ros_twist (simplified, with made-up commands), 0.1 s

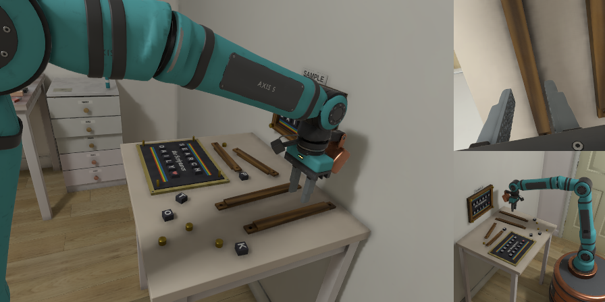R 720 221 860, 0 0 -100, -25 97 0, 36. Camera 390 -291 1246, 22 87 -45, 97 -20 9

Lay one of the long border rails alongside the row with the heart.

twist: {linear: {x: 0.001, y: 0.005, z: -0.147}, angular: {x: 0.00, y: 0.00, z: 0.00}}
gripper: {position: 0.036}
